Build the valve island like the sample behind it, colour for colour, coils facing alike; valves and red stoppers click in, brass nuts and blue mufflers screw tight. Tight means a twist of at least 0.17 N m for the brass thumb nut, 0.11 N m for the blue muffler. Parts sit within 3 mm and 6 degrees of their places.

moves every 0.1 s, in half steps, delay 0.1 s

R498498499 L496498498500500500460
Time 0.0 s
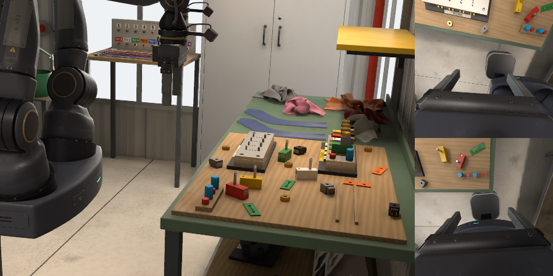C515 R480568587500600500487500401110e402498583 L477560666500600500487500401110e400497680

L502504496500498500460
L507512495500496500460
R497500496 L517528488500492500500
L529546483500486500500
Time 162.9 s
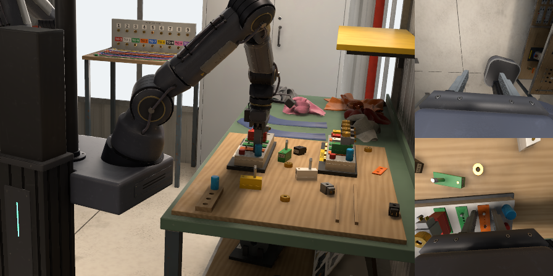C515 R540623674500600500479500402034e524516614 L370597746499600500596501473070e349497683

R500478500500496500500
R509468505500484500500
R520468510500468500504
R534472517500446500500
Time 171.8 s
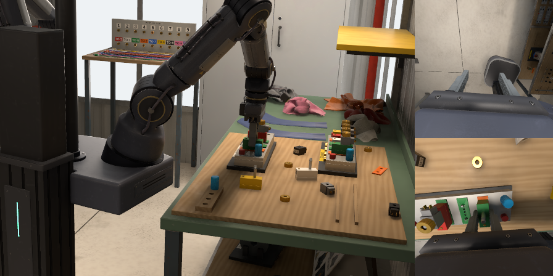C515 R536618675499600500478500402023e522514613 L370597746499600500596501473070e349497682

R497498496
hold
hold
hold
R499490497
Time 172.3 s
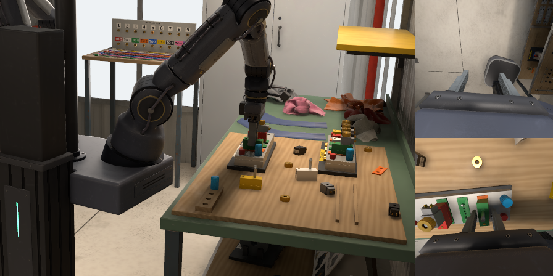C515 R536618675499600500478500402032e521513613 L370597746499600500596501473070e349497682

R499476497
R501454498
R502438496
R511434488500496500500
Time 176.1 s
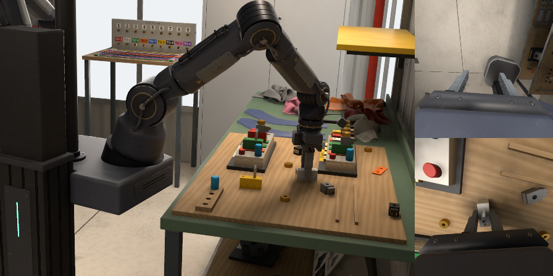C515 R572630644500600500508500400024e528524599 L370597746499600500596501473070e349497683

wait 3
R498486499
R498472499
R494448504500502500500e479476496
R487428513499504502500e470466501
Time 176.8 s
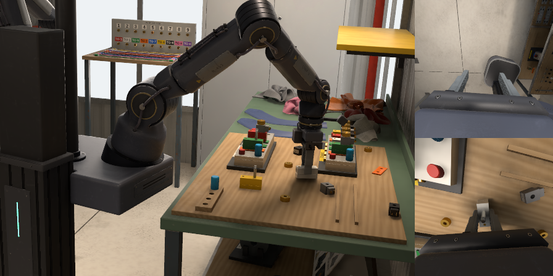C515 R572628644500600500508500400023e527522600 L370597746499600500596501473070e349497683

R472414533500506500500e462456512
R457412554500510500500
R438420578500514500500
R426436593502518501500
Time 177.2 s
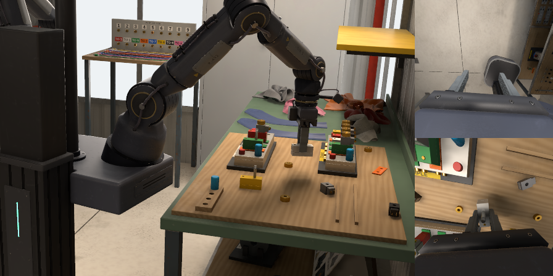C515 R567611651500600500503500400023e520514602 L370597746499600500596501473070e349497683

R420448601502520501500
R420454601500520500500e497492532
R423466594500518500500
R435484579502516501500
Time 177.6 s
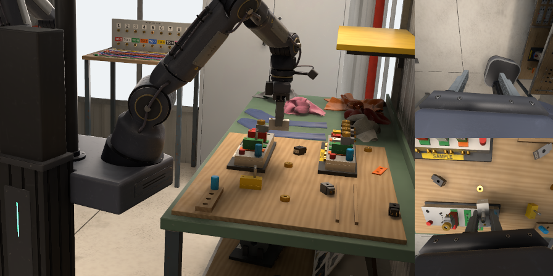C515 R551599671500600500489500401023e515509609 L370597746499600500596501473070e349497683

R450512562502514501500
R463538546502510501500
R477562527
R487570513500502500500
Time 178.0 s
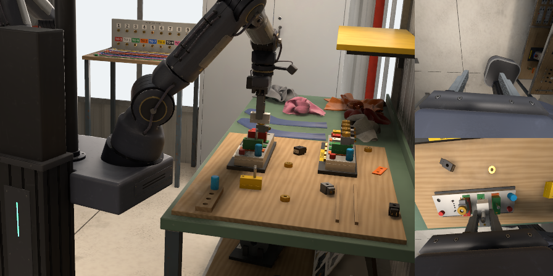C515 R540601685500600500479500402023e520511616 L370597746499600500596501473070e349497683

R494556504e531528514
R498536499
R499514497
R499502497
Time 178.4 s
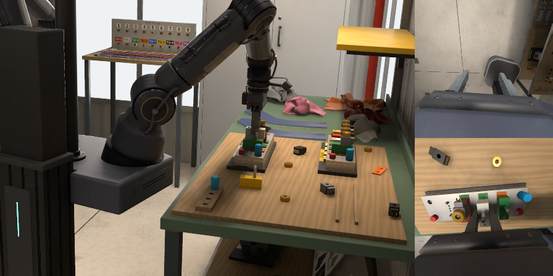C515 R539613687500600500478500402023e526517620 L370597746499600500596501473070e349497682

hold
hold
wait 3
R501498498
hold
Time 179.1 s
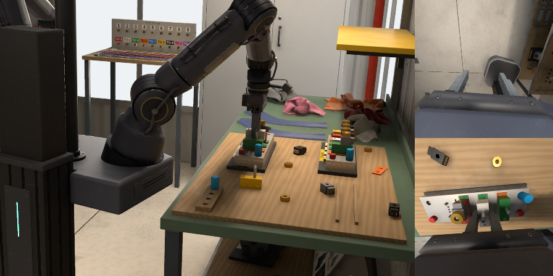C515 R539614687500600500478500402023e526517620 L370597746499600500596501473070e349497683

hold
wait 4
R498502499501500498500
R496506500499500497500
R496510500499500497500
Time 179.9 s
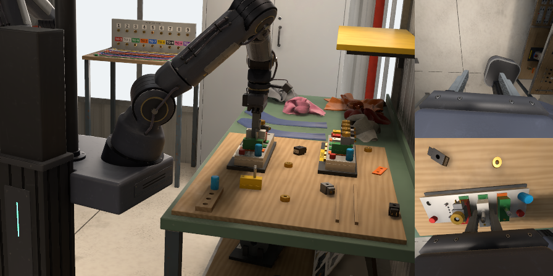C515 R539614687500600500478500402023e526517620 L370597746499600500596501473070e349497683

R498512499
R498514499
R498516499
R499520497
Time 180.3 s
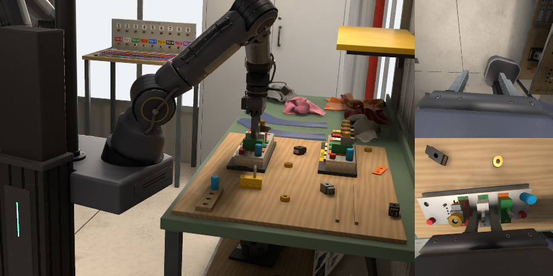C515 R539616687501600500478500402023e527518621 L370597746499600500596501473070e349497683

R499524497
R499528497
R498532499
hold
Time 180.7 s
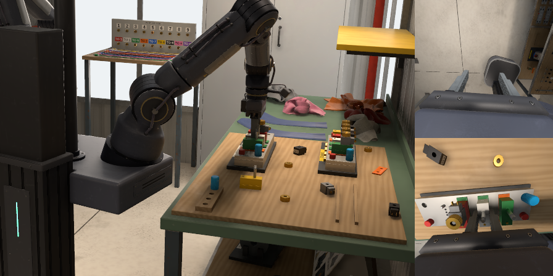C515 R539618687502600500478500402023e528519622 L370597746499600500596501473070e349497683

hold
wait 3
R496516498
R496506498
R496500498
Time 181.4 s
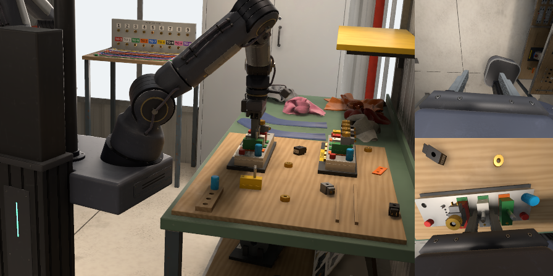C515 R539618687501600500478500402023e528519622 L370597746499600500596501473070e349497683

R498496499
R498494499
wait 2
R498494499501498498510
R498494499501498498509
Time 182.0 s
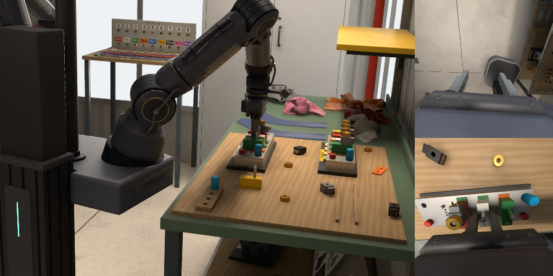C515 R539618687501600500478500402023e527518622 L370597746499600500596501473070e349497682

hold
hold
R497498496500500500500
hold
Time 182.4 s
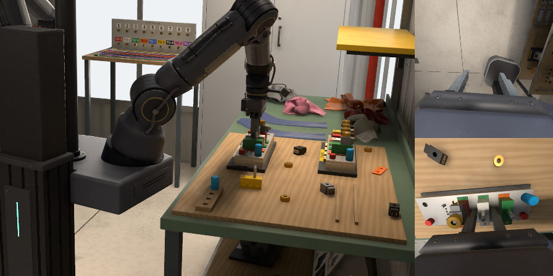C515 R539618687502600500479500402033e527518621 L370597746499600500596501473070e349497682

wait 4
R498500499
hold
hold
hold
R498488499
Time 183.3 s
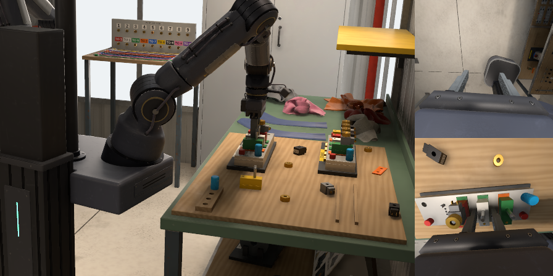C515 R538618687501600500479500402032e527518621 L370597746499600500596501473070e349497683

R498474499
R501450498e482484486
R503432495500502500500e474476480
R508422484500506500500e465468476
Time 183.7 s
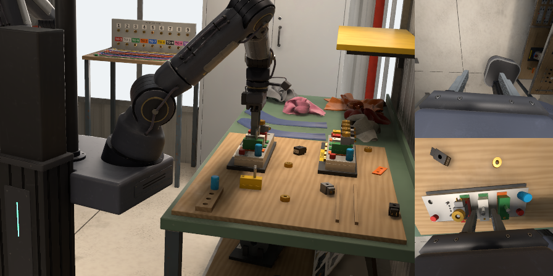C515 R539613687501600500479500402032e525516620 L370597746499600500596501473070e349497682

R517424471500512500506e458466472
R526446453500518500500
R537472436499524502500
R552498414499534502500
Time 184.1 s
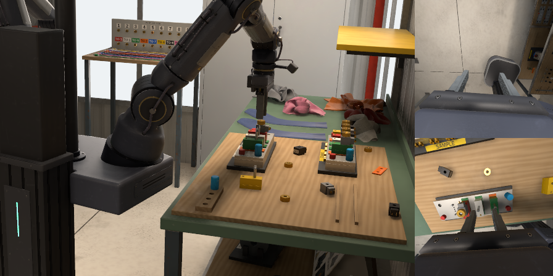C515 R543598680501600500469501405038e517509614 L370597746499600500596501473070e349497682

R561518401500540500500
R569530391500544500500
R568532389500546500500
R572534384500548500500e506510474
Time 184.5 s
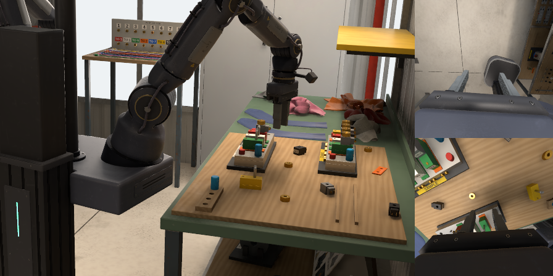C515 R556602660500600500443500418038e511506609 L370597746499600500596501473070e349497683

R571532386500546500500
R572534384500546500500
R568532389500546500500
R560532398500542500500
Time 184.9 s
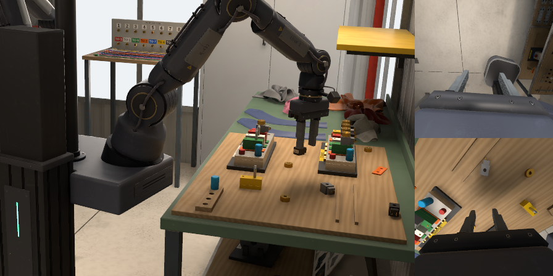C515 R571609636500600500419500442038e513508603 L370597746499600500596501473070e349497683

R551534416500534500500
R538546438500524500500e532536476
R523556463500516500500
R510552480
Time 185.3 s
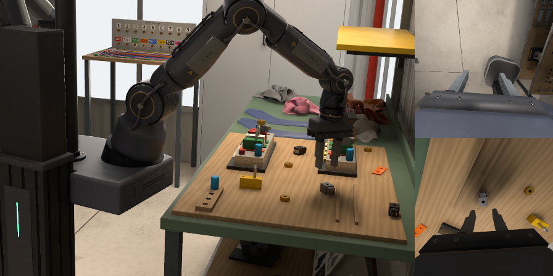C515 R581616621499600501408499460038e519515599 L370597746499600500596501473070e349497683

R502538492
R498520499
R498510499
hold
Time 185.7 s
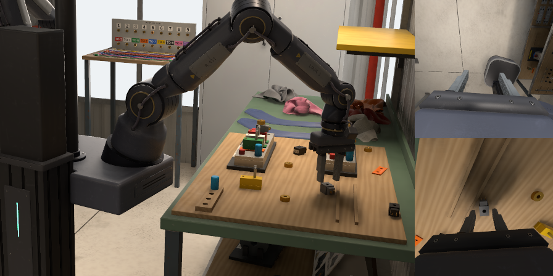C515 R582625619499600500407499463038e523520597 L370597746499600500596501473070e349497683

hold
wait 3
R497496501
hold
hold
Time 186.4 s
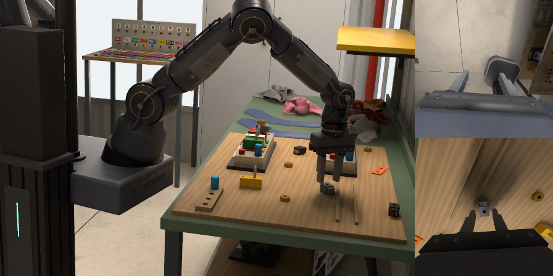C515 R582625619499600500407499463038e524520597 L370597746499600500596501473070e349497683

hold
R498506499
R498512499
R498518499
R499518497
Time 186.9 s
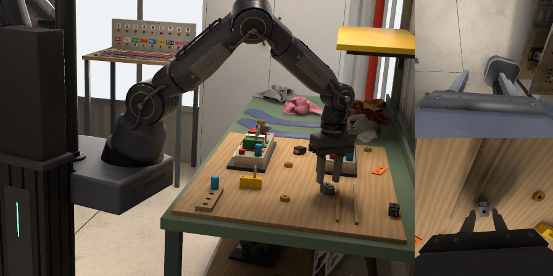C515 R582626619499600500407499463038e524520597 L370597746499600500596501473070e349497683

R498516499
R498512499
hold
hold
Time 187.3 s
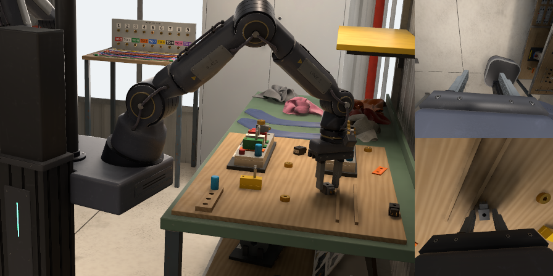C515 R582630619499600500407499463038e526522597 L370597746499600500596501473070e349497683

R498498499501500498481
hold
hold
hold
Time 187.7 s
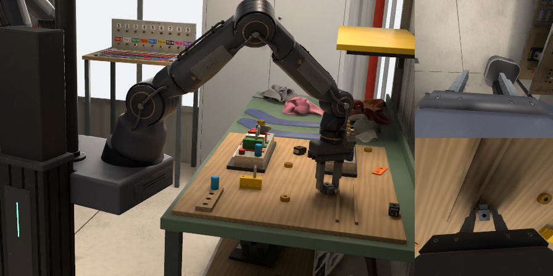C515 R582630619500600501407500463038e526522597 L370597746499600500596501473070e349497683

hold
hold
hold
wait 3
R498488499
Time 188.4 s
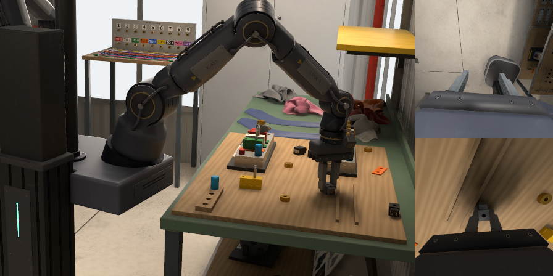C515 R582630619500600501407500463023e526522597 L370597746499600500596501473070e349497683

R497474501
R494452504500498500500
R488434510500494500500e470468503
R478420525500486500500e461460507
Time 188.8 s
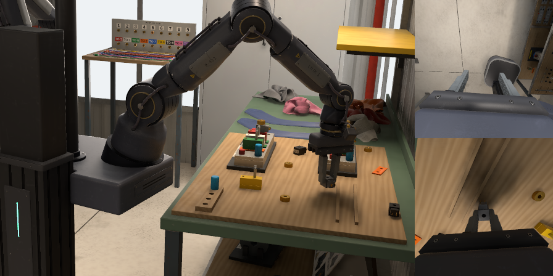C515 R582624620500600501407500462023e523519598 L370597746499600500596501473070e349497683

R463424542500478500500
R446434567500468500500
R433448583499458502500
R423458595499452502500
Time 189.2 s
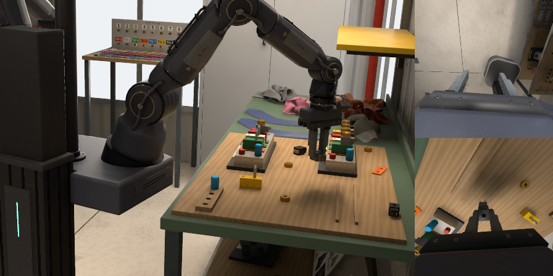C515 R573609630500600500416500446023e514510601 L370597746499600500596501473070e349497683

R418464600500448500500
R418468600502450501500
R419466602502448501500e483486512
R421468599502450501500
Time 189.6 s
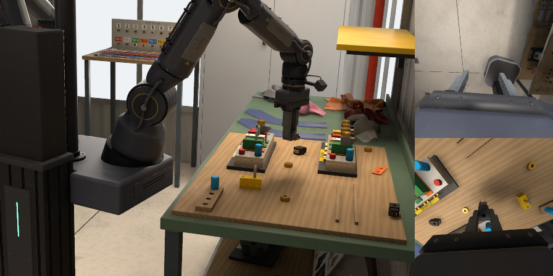C515 R557602651500600500441500419023e507504606 L370597746499600500596501473070e349497683

R427470591500454500500
R437476576500462500500
R449482561502468501500
R462498544502476501500
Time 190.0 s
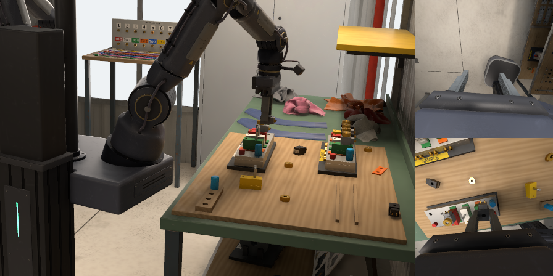C515 R542597669500600500469500405023e506503609 L370597746499600500596501473070e349497683

R477516527500486500500
R489524512500494500500
R496524504
R498514499502500501500
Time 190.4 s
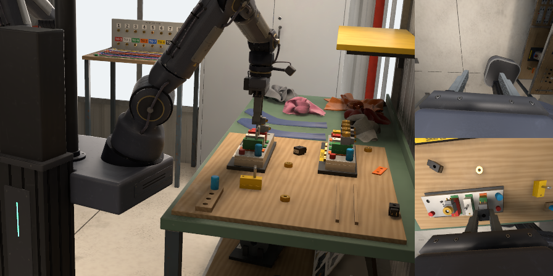C515 R538600674500600500478500402023e510505611 L370597746499600500596501473070e349497683

hold
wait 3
R499498497
R500498496
hold
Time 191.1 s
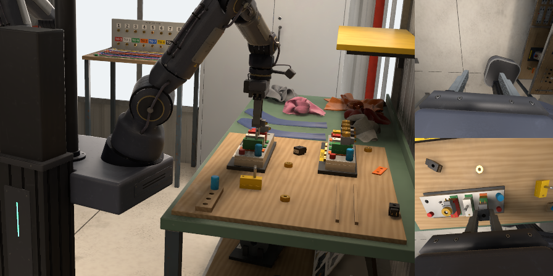C515 R538601674499600500478500402023e511506611 L370597746499600500596501473070e349497683

hold
hold
hold
R498500499
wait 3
R498500499
R500506500501502498500
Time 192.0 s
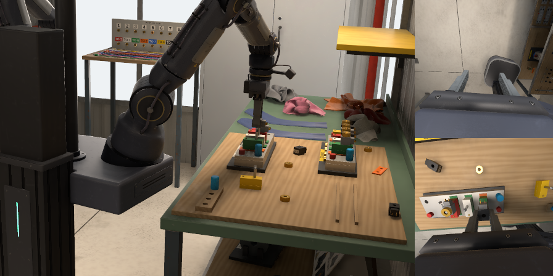C515 R538601674499600500478500402023e511506611 L370597746499600500596501473070e349497683

R498514499e514510498
R498522499e518514500
R499526497
R498526499
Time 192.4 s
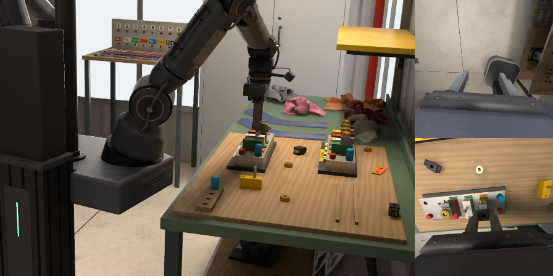C515 R538604674500600500477500403023e514507610 L370597746499600500596501473070e349497683

R498524499
R497524496
R499518497
R499510497
